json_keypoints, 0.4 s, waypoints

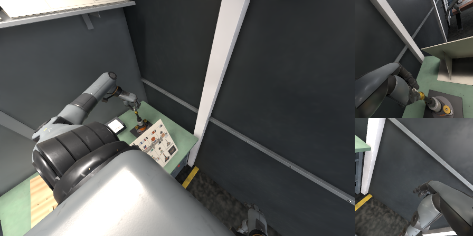R 287 -199 943, 0 1 -100, 100 0 0, 96, tips 17 -13 122, 29 106 123, 6 107 125, -18 107 121. L 337 616 1073, 1 -4 -100, -72 69 -3, 6, tips 17 -34 124, 24 -55 125, 6 -58 125, -13 -41 61. Base. Head 40 52. Camera 108 49 1654, 48 40 -78, 64 -77 0
{"right": {"points": [286.8, -200.5, 1063.2, 229.1, -199.2, 943.1, 345.1, -199.4, 943.4], "thumb": [16.8, -12.8, 121.9], "index": [29.1, 106.0, 123.5], "middle": [5.6, 107.1, 124.6], "ring": [-18.0, 106.9, 121.1]}, "left": {"points": [336.1, 621.2, 1193.0, 327.5, 625.6, 1072.7, 346.5, 607.3, 1073.6], "thumb": [16.7, -33.6, 123.8], "index": [24.2, -54.9, 125.0], "middle": [5.6, -58.0, 124.5], "ring": [-13.3, -41.4, 61.0]}, "base": [0.0, 0.0, 0.000], "head": [0.698, 0.900]}

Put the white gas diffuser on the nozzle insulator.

{"right": {"points": [285.7, -200.5, 1063.2, 229.3, -199.3, 942.4, 345.3, -199.4, 944.0], "thumb": [16.8, -12.7, 121.9], "index": [29.1, 105.9, 123.5], "middle": [5.6, 107.0, 124.6], "ring": [-18.0, 106.8, 121.1]}, "left": {"points": [349.6, 625.5, 1192.1, 332.0, 623.4, 1073.0, 346.4, 609.6, 1072.8], "thumb": [17.1, -37.5, 122.3], "index": [23.5, -52.3, 124.6], "middle": [5.6, -56.4, 123.6], "ring": [-13.3, -41.4, 61.1]}}
